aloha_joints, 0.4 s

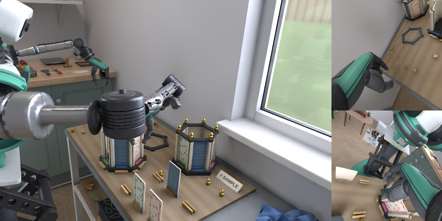R joints 103 36 -99 81 132 -105 -116, 436 -144 197, -8 2 -100, -96 27 8, 24, tips 15 28 124, 24 66 125, 6 66 125, -10 40 66, -22 39 59. L joints 133 94 -117 103 102 -64 -21, 471 423 238, -1 0 -100, -88 48 1, 20, tips 15 -22 124, 15 -72 125, 6 -43 74, -9 -40 66, -22 -39 59. Torso joints 233. Base. Camera 119 -873 637, 46 80 -38, 87 -48 4
[2.322, 1.635, -2.035, 1.804, 1.784, -1.119, -0.360, 0.21, 0.015, -0.022, 0.124, 0.015, -0.072, 0.125, 0.006, -0.043, 0.074, -0.009, -0.040, 0.066, -0.022, -0.039, 0.059, 1.799, 0.634, -1.721, 1.422, 2.297, -1.840, -2.030, 0.24, 0.015, 0.028, 0.124, 0.024, 0.066, 0.125, 0.006, 0.066, 0.125, -0.010, 0.040, 0.066, -0.022, 0.039, 0.059, 0.233, 0.000, 0.000, 0.000]

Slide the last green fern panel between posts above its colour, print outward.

[2.323, 1.635, -2.034, 1.805, 1.784, -1.121, -0.360, 0.20, 0.015, -0.023, 0.124, 0.015, -0.071, 0.125, 0.006, -0.043, 0.074, -0.009, -0.040, 0.066, -0.021, -0.039, 0.059, 1.894, 0.807, -1.883, 1.631, 2.136, -1.953, -2.429, 0.24, 0.015, 0.028, 0.124, 0.024, 0.066, 0.125, 0.006, 0.066, 0.125, -0.010, 0.040, 0.066, -0.022, 0.039, 0.059, 0.232, 0.000, 0.000, 0.000]
